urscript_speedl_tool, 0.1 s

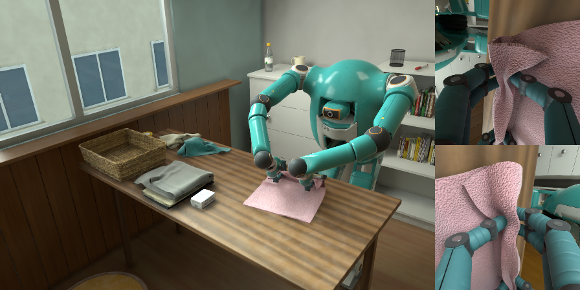R 241 762 1396, 42 62 66, 33 -78 52, 4, tips 0 -9 143, 12 11 146, -12 11 146. L 360 763 1316, 42 62 66, -32 78 -53, 8, tips 0 11 144, 12 -13 146, -12 -16 147. Base. Camera 1557, -2 40 92, 100 6 0

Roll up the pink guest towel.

speedl(in_tool([0.004, 0.018, 0.011, -0.13, -0.09, 0.04]), a=5) # right
rq_move(255) # right
set_thumb([0.000, 0.000, 0.000]) # right
set_index([0.000, 0.000, 0.000]) # right
set_middle([0.000, 0.000, 0.000]) # right
speedl(in_tool([-0.005, -0.008, 0.004, 0.13, 0.02, 0.07]), a=5) # left
rq_move(255) # left
set_thumb([0.000, 0.000, 0.000]) # left
set_index([0.000, 0.000, 0.000]) # left
set_middle([0.000, 0.000, 0.000]) # left
set_base([0.000, 0.000, 0.00])
